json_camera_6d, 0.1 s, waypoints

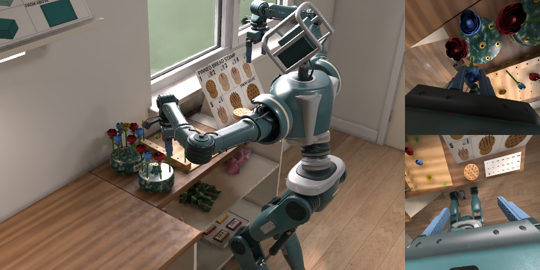R 232 -342 2212, -1 86 51, 61 -40 69, 110. L -130 57 1972, 0 85 53, -22 -52 83, 28. Base. Camera 1229, 1 -86 -51
{"right": {"position": [0.232, -0.342, 2.212], "rotation": [-0.795, -0.319, 0.516, 0.607, -0.400, 0.687], "gripper": 0.110}, "left": {"position": [-0.130, 0.057, 1.972], "rotation": [-0.976, 0.115, -0.185, -0.218, -0.519, 0.826], "gripper": 0.028}, "base": [0.000, 0.000, 0.000]}

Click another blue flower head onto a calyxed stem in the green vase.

{"right": {"position": [0.232, -0.342, 2.212], "rotation": [-0.795, -0.319, 0.516, 0.607, -0.400, 0.687], "gripper": 0.110}, "left": {"position": [-0.130, 0.057, 1.972], "rotation": [-0.976, 0.114, -0.186, -0.218, -0.519, 0.826], "gripper": 0.039}, "base": [0.000, 0.000, 0.000]}
